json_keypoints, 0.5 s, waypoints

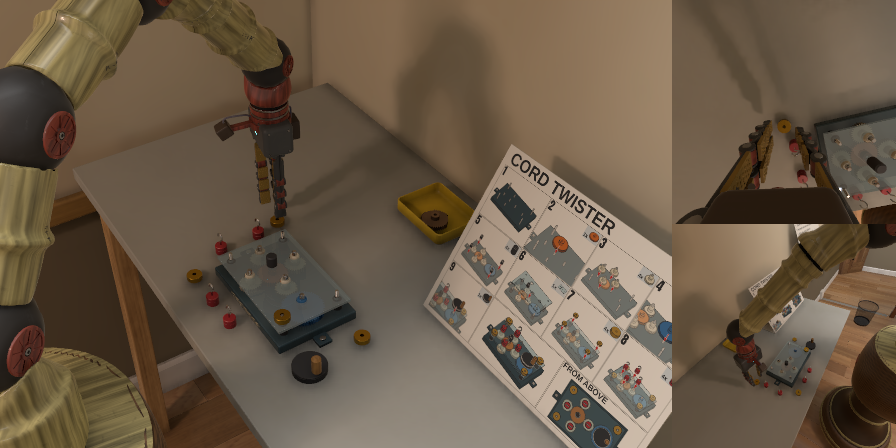R 565 401 60, 0 0 -100, -15 -99 0, 36. Base. Camera 42 -740 1034, 38 67 -64, 87 -50 -1
{"arm": {"points": [564.7, 400.3, 180.2, 569.4, 428.5, 60.3, 560.9, 372.9, 60.1]}, "base": [0.0, 0.0, 0.000]}

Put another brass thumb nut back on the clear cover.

{"arm": {"points": [565.3, 400.1, 161.7, 564.3, 428.8, 41.8, 566.7, 372.6, 41.6]}, "base": [0.1, 0.1, 0.000]}
